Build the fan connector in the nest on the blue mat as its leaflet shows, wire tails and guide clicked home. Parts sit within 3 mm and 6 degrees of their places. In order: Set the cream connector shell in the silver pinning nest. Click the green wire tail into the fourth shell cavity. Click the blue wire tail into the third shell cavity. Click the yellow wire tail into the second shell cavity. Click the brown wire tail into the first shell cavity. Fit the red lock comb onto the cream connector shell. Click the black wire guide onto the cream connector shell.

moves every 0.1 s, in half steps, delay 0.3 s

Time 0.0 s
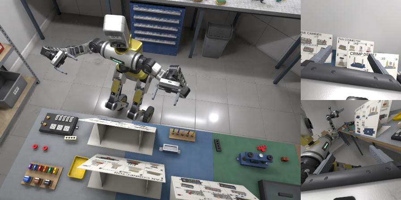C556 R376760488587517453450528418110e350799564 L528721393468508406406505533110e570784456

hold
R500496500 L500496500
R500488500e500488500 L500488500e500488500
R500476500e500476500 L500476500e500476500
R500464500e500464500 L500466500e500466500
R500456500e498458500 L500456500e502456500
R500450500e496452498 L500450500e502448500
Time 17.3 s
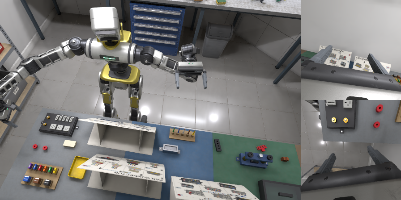C556 R309772395516599501504500400098e330727461 L555676383498507400400505502110e576738456

R446498544500538500500
R450498546500536500500
R454498547500536500500
R456498545500538500500
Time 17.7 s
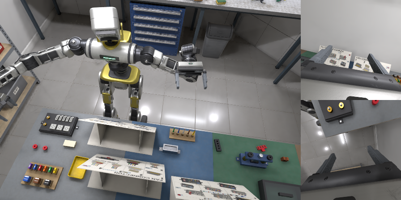C556 R296771405515599496476500403098e327725467 L555676383498507400400505502110e576738456

R461498544500538500500
R463498544500536500500
R467498540500536500500
R471498537500536500500
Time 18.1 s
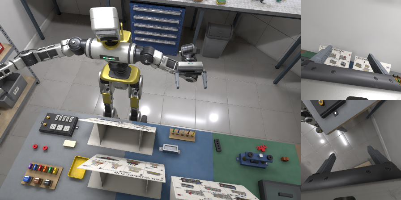C556 R287771413514599493454500411098e325724473 L555676383498507400400505502110e576738456

R481498528500532500500
R488500517500526500500
R495500505500516500500
hold
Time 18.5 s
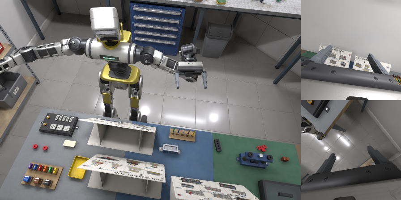C556 R280771422512599489431500427098e324723480 L555676383498507400400505502110e576738456

hold
hold
B497500502
B488500507
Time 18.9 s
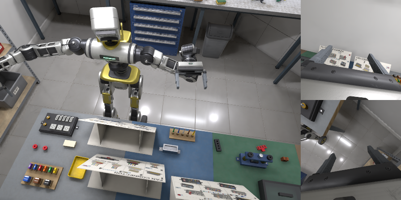C556 R279771424510599487423500437098e323723482 L555676383498508400400505502110e576738456

B476500514
B464499521
L503498506 B454499527
B445498532
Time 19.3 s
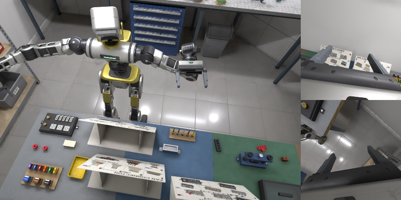C556 R280771424510599488424500435098e324723483 L557676386499508400400505501110e577738459

R500500500 B439498536
B435498539
R500500500 B433498540
L499500502 B434497540
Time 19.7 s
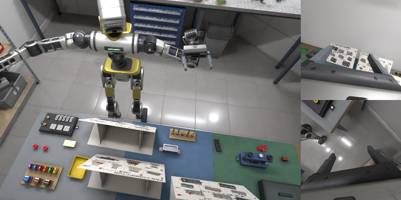C556 R290771432511599489430500428098e328723494 L570676421509508401400505491110e582738496

R500500500 B437497538
B441498535
B448499531
B457499526
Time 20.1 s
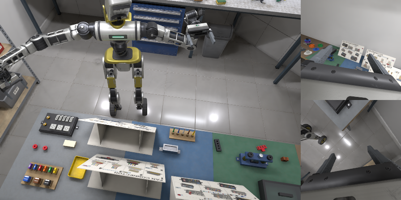C556 R301770440512599490438500421098e332723504 L579675459519507402402505481110e584739529

B468499519
L499502493 B479500512
R498502499 L499502493 B491500506
L501502494 B504500508
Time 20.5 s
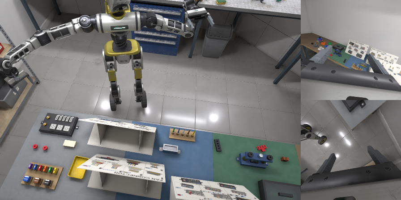C556 R308770448513599491445500416098e334723515 L584675491528507404404505473110e583739564

B515500520
R503502495 B525501536
L503502499 B534502550
R504500497 B542502561
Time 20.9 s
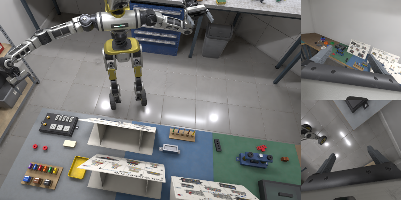C556 R311770446514599491447500415098e334723517 L586675497530507405405505470110e582738572

R502500497502500501500 L503502499 B547503568
B549503572
R503500500 B549503572
B547503569
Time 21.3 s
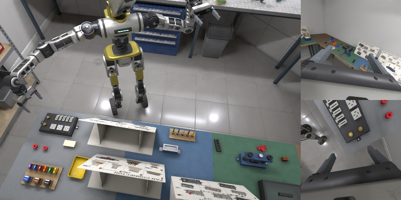C556 R341771404515599494464500407098e351723477 L601675504547507412412505453110e584739578

B542503562
B535502552
R497498503 L500498503 B526501538
B516501523
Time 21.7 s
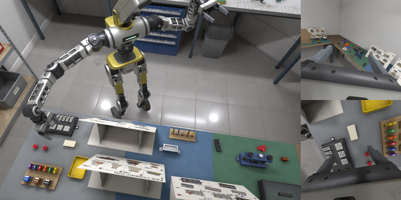C556 R382771365515599498484501401098e378723438 L617676516564508423423505436110e585739585

R494498502 L497498500 B507500507
R494498502 L497500500 B510500491
B522499476
R499504498 L501500492 B538499463
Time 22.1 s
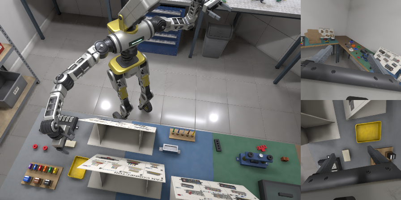C556 R400771352515599499491501400098e389723426 L623676521570508429428505430110e585739587

B551498452
R499502498 L502502493 B559497445
B561497442
L500500497 B559497444
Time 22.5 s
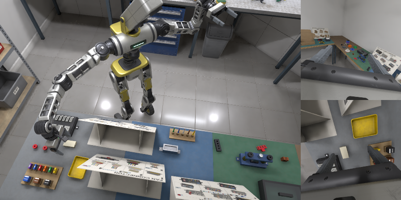C556 R392771350515599498483500401098e388723424 L627675500564508423423505436110e593738573

B554497449
B544498458
L498498503 B531499470
R500498503 B516500484
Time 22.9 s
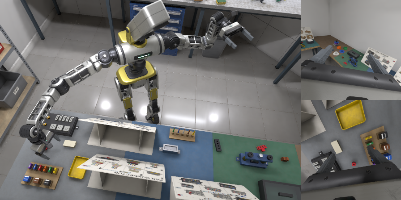C556 R377771344515599495467500406098e385723418 L634676452550508414414505450110e612738531

R502496501 L499498512
hold
hold
hold
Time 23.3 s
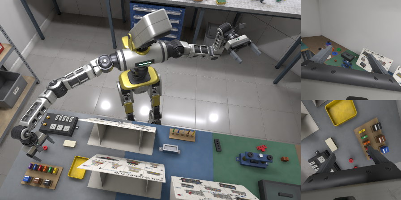C556 R369771342514599494460500408098e383723415 L634676430543508410410505457110e620738506

hold
hold
hold
R502504501501508503500
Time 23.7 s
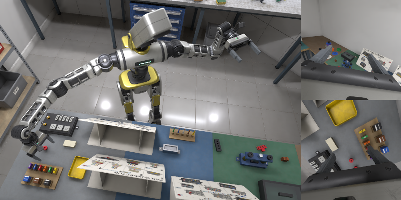C556 R369770343514599494460500408098e383723414 L634676432544507410410505457110e620738506

R502508504503516507500
R504512508506526509500
R507518512507532512500
R510522514508534513500
R509524516509534511500
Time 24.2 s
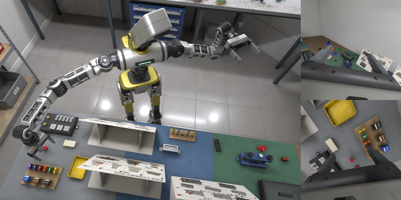C556 R370772343511599494453500412098e382723416 L634676431544507410410505457110e620738506

R510524517509536511500
R510524517511536509500
R513522516511536509500
R513524516513534509500
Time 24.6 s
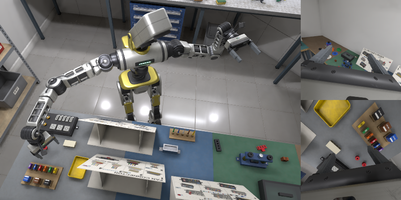C556 R371776346502600498435500424098e381723418 L634676431544507410410505457110e620738506

R512524518513534509500
R515524517513536506500
R514522519513536506500
R515524520516534506500
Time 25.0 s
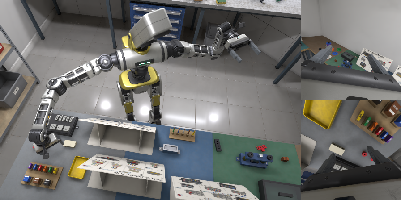C556 R374781349495600507417500444098e381724417 L634676431544508410410505457110e620738506

R517526521516534506500
R518526519514536504500
R520528521515536503500
R520528521516534501500
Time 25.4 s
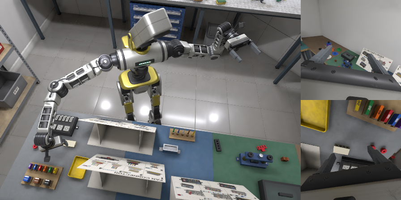C556 R377786353494598518406500467098e383726415 L634676431544508410410505457110e620738506

R521528519514534500500
R521526519514534500500
R517520514512528501500
R511512509508520498500
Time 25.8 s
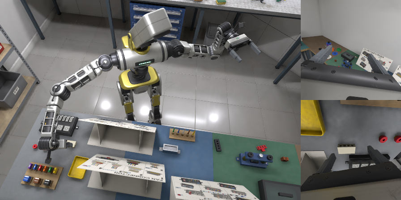C556 R381792358498595530400500492098e386730412 L634676431544508410410505457110e620738506

R505506503504512498500
R502502501
hold
hold
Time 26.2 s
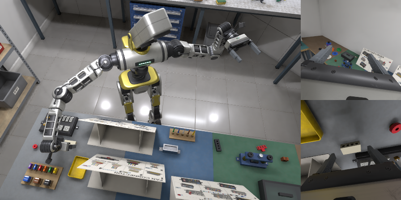C556 R385796361505592538401500513098e388732411 L634676431544508410410505457110e620738506

R499512504500498500500
R498526511
R500542514
R500548514
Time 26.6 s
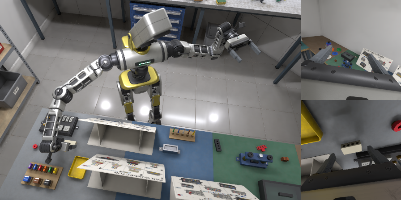C556 R385796361506592538401500515098e388733410 L634676431544508410410505457110e620738506

R502538511
R501520506
hold
R500502500
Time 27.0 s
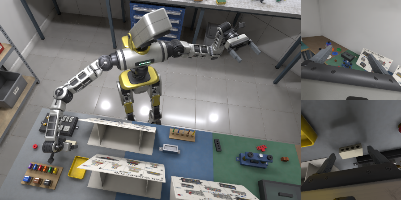C556 R385804363506592538401501515098e388735412 L634676431544508410410505457110e620738506

R500500500502500501460
R500500500502500501460
R500500500500500500460
hold
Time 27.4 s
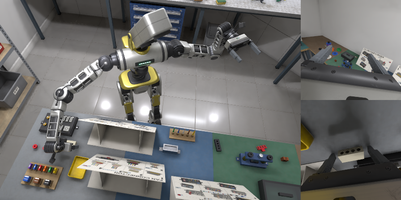C556 R385806364506592538401500515098e388736412 L634676431544508410410505457110e620738506

hold
R500500500500500500460
R500500500500500500490
R500500500500500500490
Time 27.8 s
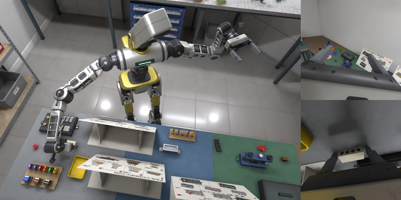C556 R385807364506592539401500515074e388736412 L634676431544508410410505457110e620738506

R500500500500500500490
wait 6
R500480500
R500462500499498502500
R498464496492492502500
R496480495484484502500
R496490492480478501500
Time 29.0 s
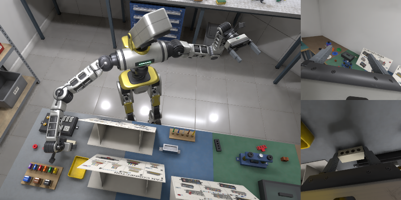C556 R385804364506592539401500515074e388735412 L634676431544508410410505457110e620738506

R495494489478474500500
R493496488477472499500
R495496489478470497500
R496496488476470496500
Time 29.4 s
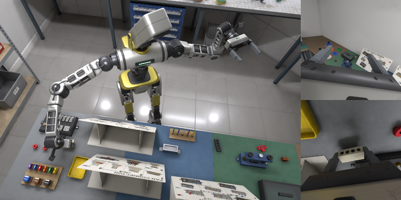C556 R384800362500597526400500499074e382729418 L634676431544507410410505457110e620738506

R498498489476470496500
R497498491477470494500
R498498489478470493500
R498498489478470493500
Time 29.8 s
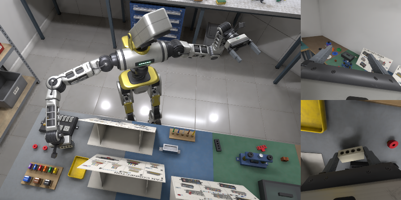C556 R383799360498599511402500480074e379725422 L634676431544508410410505457110e620738506

R501498491478472490500
R501498491477472487500
R501498491477474487500
R502498489477474484500
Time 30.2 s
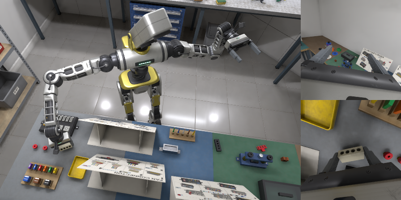C556 R383799358502600495409500459074e376719428 L634676431544508410410505457110e620738506

R503498492477476484500
R503498492477478484500
R503496492478480483500
R503496492481482482500
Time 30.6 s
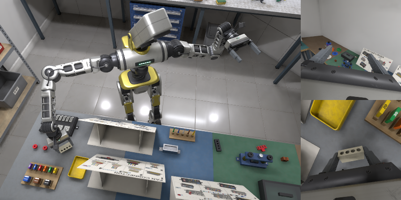C556 R383799356517596478420500440074e374712432 L634676431544508410410505457110e620738506

R503496492481486482500
R504498493481488482500
R504498493482488481500
R506498492480490479500
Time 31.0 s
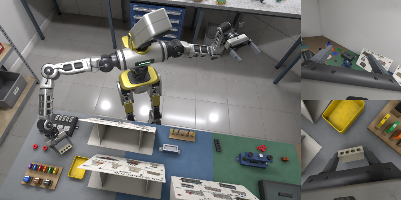C556 R384798354531590468427500431074e374711433 L634676431544508410410505457110e620738506

R504496491478492478500
R503496492480496477500
R503496492480496477500
R504496491478498476500
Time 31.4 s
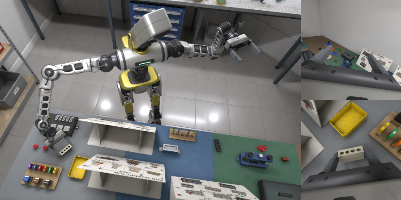C556 R385798353545579459433500426074e374713433 L634676431544508410410505457110e620738506

R503494488477498473500
R502494489476498472500
R499494490475498473500
R500494493480496477500
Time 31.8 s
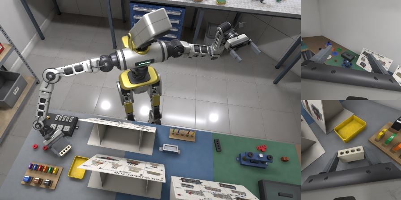C556 R385797351559562449434500424074e374716432 L634676431544508410410505457110e620738506

R501494496487494484500
R501496498493496493500
hold
hold
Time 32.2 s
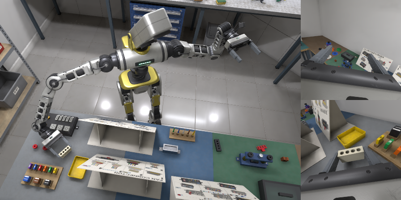C556 R385795349570542442437500423074e377724427 L634676431544508410410505457110e620738506

hold
R500514500501500498500
R501526498
R503528499
R500520500
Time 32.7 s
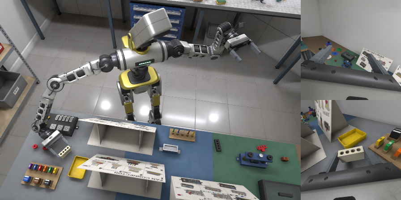C556 R385795349571539442437499422074e377727426 L634676431544508410410505457110e620738506

R500514500
R500510500502500501519
hold
hold
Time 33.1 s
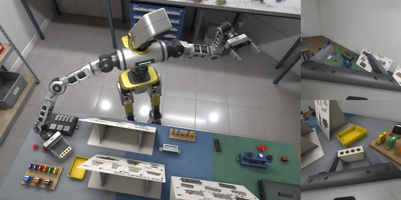C556 R386800349572539442437500422074e379731424 L634676431544508410410505457110e620738506

hold
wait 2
R491484506
R484466513
R479454517
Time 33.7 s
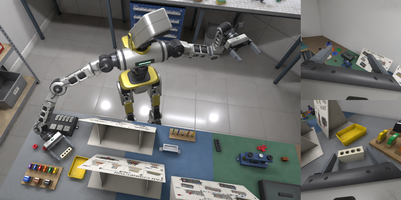C556 R386801349572540443437500422093e380732424 L634676431544508410410505457110e620738506

R479454517
R484464513504498508500
R492478509512498515500
R497490505519496522500
